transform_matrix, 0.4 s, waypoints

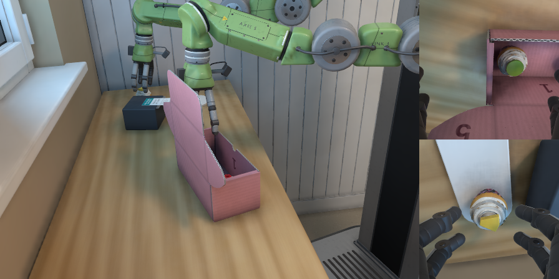R 596 -581 889, 15 -7 -99, 42 91 0, 61, tips 18 -39 147, 18 38 146, -18 39 146, -18 -39 146. L 554 -118 929, 11 0 -99, -1 100 0, 126, tips 19 82 142, 18 -82 143, -18 -82 143, -18 83 143. Base. Camera 816 722 1326, -29 -84 -46, -93 36 -6
right matrix: -0.897 0.415 0.152 0.596 0.410 0.910 -0.068 -0.581 -0.167 0.001 -0.986 0.889; gripper: 0.061; thumb: 0.018 -0.039 0.147; index: 0.018 0.038 0.146; middle: -0.018 0.039 0.146; ring: -0.018 -0.039 0.146
left matrix: -0.994 -0.012 0.108 0.554 -0.012 1.000 0.002 -0.118 -0.108 0.001 -0.994 0.929; gripper: 0.126; thumb: 0.019 0.082 0.142; index: 0.018 -0.082 0.143; middle: -0.018 -0.082 0.143; ring: -0.018 0.083 0.143
base: 0.000 0.000 0.000

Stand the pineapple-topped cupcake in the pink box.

right matrix: -0.895 0.416 0.158 0.597 0.410 0.909 -0.072 -0.581 -0.173 0.001 -0.985 0.838; gripper: 0.062
left matrix: -0.994 -0.012 0.108 0.553 -0.012 1.000 0.002 -0.118 -0.108 0.000 -0.994 0.929; ring: -0.018 0.082 0.143
